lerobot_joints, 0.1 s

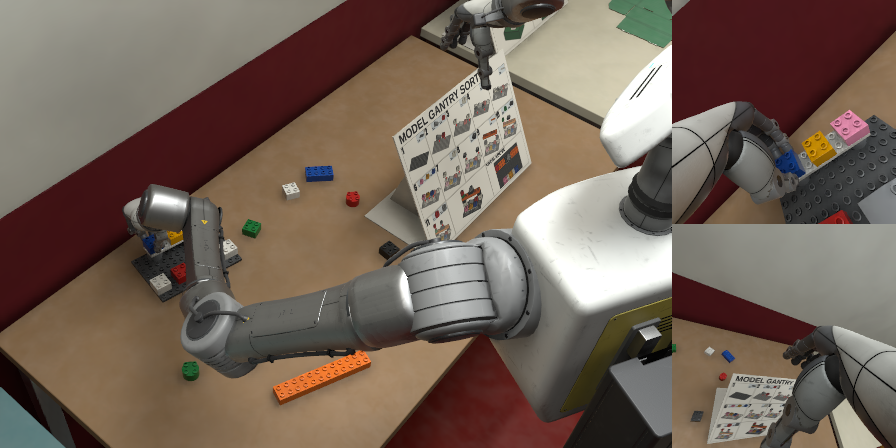R joints 92 50 -58 110 -110 97 -103, 559 -54 501, 0 0 -100, 100 0 0, 104, tips 9 -10 133, 25 112 135, 7 113 135, -11 113 131. L joints 28 41 -29 66 28 -47 37, 722 496 56, 1 0 -100, -96 -27 -1, 25, tips 15 -31 134, 25 -72 135, 7 -72 135, -11 -46 60. Torso joints 931. Base. Camera -386 624 1306, 61 -30 -74, -37 -93 7
{"right_j1.pos": 91.8, "right_j2.pos": 49.6, "right_j3.pos": -57.7, "right_j4.pos": 110.5, "right_j5.pos": -110.3, "right_j6.pos": 96.6, "right_j7.pos": -103.4, "right_grip.pos": 100, "right_thumb_x.pos": 8.8, "right_thumb_y.pos": -9.9, "right_thumb_z.pos": 133.1, "right_index_x.pos": 24.9, "right_index_y.pos": 112.2, "right_index_z.pos": 134.9, "right_middle_x.pos": 6.5, "right_middle_y.pos": 112.7, "right_middle_z.pos": 135.3, "right_ring_x.pos": -11.4, "right_ring_y.pos": 113.1, "right_ring_z.pos": 131.4, "left_j1.pos": 28.0, "left_j2.pos": 41.4, "left_j3.pos": -29.1, "left_j4.pos": 66.1, "left_j5.pos": 28.2, "left_j6.pos": -47.3, "left_j7.pos": 37.5, "left_grip.pos": 24, "left_thumb_x.pos": 15.4, "left_thumb_y.pos": -31.0, "left_thumb_z.pos": 133.8, "left_index_x.pos": 25.3, "left_index_y.pos": -72.3, "left_index_z.pos": 135.2, "left_middle_x.pos": 6.7, "left_middle_y.pos": -72.0, "left_middle_z.pos": 134.9, "left_ring_x.pos": -10.8, "left_ring_y.pos": -46.2, "left_ring_z.pos": 60.1, "t1.pos": 930.6, "forward.pos": 0.0, "left.pos": 0.0, "turn_left.pos": 0.0}

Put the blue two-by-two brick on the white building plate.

{"right_j1.pos": 91.8, "right_j2.pos": 49.5, "right_j3.pos": -57.7, "right_j4.pos": 110.2, "right_j5.pos": -110.4, "right_j6.pos": 96.5, "right_j7.pos": -103.6, "right_grip.pos": 100, "right_thumb_x.pos": 8.8, "right_thumb_y.pos": -9.9, "right_thumb_z.pos": 133.1, "right_index_x.pos": 24.9, "right_index_y.pos": 112.2, "right_index_z.pos": 134.9, "right_middle_x.pos": 6.5, "right_middle_y.pos": 112.7, "right_middle_z.pos": 135.4, "right_ring_x.pos": -11.4, "right_ring_y.pos": 113.0, "right_ring_z.pos": 131.4, "left_j1.pos": 28.1, "left_j2.pos": 40.7, "left_j3.pos": -29.4, "left_j4.pos": 64.6, "left_j5.pos": 28.1, "left_j6.pos": -46.3, "left_j7.pos": 37.2, "left_grip.pos": 10, "left_thumb_x.pos": 17.3, "left_thumb_y.pos": -70.9, "left_thumb_z.pos": 115.0, "left_index_x.pos": 22.4, "left_index_y.pos": -50.6, "left_index_z.pos": 127.4, "left_middle_x.pos": 5.5, "left_middle_y.pos": -51.3, "left_middle_z.pos": 125.1, "left_ring_x.pos": -10.7, "left_ring_y.pos": -45.8, "left_ring_z.pos": 60.2, "t1.pos": 930.3, "forward.pos": 0.0, "left.pos": 0.0, "turn_left.pos": 0.0}
